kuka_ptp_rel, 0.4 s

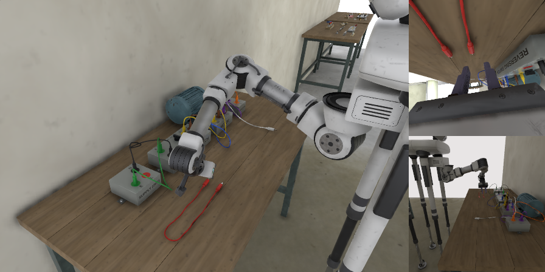R joints 15 110 -109 117 -83 109 -5, 608 118 62, 14 -70 -70, 98 20 0, 30. Torso joints 597. Base. Camera 229 742 646, 44 -73 -52, -85 -52 0

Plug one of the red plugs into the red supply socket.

PTP_REL {A1 -1.81, A2 -1.40, A3 -2.33, A4 -2.16, A5 1.35, A6 -1.33, A7 3.49}
